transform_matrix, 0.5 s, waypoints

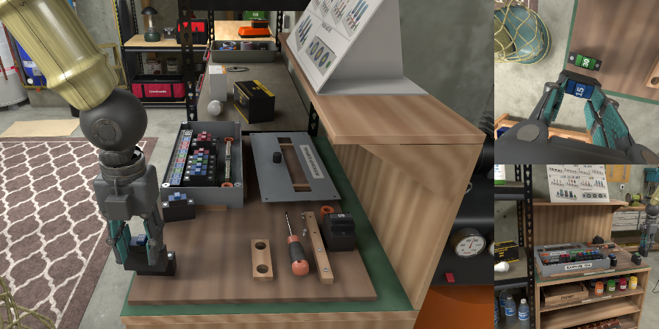R 510 -359 132, 0 0 -100, 88 -48 1, 41. Camera 471 -845 558, 38 77 -50, 90 -44 1
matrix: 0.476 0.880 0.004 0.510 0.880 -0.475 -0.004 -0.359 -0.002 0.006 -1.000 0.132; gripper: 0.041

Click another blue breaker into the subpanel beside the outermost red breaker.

matrix: 0.058 0.998 0.003 0.552 0.998 -0.058 -0.003 -0.292 -0.002 0.003 -1.000 0.183; gripper: 0.030
